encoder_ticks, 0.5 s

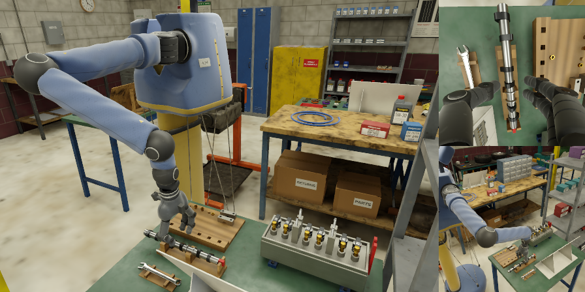R joints 84 84 -110 108 -64 -1 19, 514 -611 93, -3 13 -99, -6 99 13, 45, tips 0 -34 176, 15 33 178, -15 33 178. Torso joints 887. Camera 1124 -1099 763, -59 70 -41, 77 64 -2
3003,3000,791,3275,1324,2032,2260,45,0,-34,176,15,33,178,-15,33,178,887

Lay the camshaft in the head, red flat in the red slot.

2991,2992,787,3266,1336,2030,2256,45,0,-35,176,15,33,178,-15,34,178,887
